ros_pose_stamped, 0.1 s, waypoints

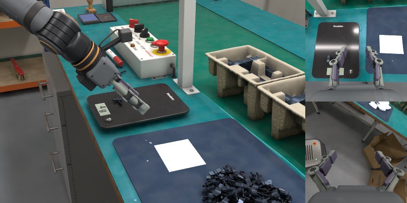R 485 -304 893, 37 68 -63, 93 -29 23, 106. L 381 574 817, 45 47 -76, 72 -69 0, 57. Camera 745 -122 1233, -37 80 -47, 91 42 -1
right_pose: {position: {x: 0.4849, y: -0.3038, z: 0.8928}, orientation: {x: -0.699, y: -0.572, z: -0.398, w: 0.162}}
right_gripper: {position: 0.1059}
left_pose: {position: {x: 0.3810, y: 0.5740, z: 0.8175}, orientation: {x: -0.863, y: -0.369, z: -0.319, w: 0.135}}
left_gripper: {position: 0.0567}

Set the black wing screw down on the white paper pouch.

right_pose: {position: {x: 0.4851, y: -0.3034, z: 0.8927}, orientation: {x: -0.699, y: -0.572, z: -0.399, w: 0.162}}
left_pose: {position: {x: 0.3417, y: 0.5939, z: 0.8177}, orientation: {x: -0.865, y: -0.354, z: -0.328, w: 0.136}}
left_gripper: {position: 0.0491}
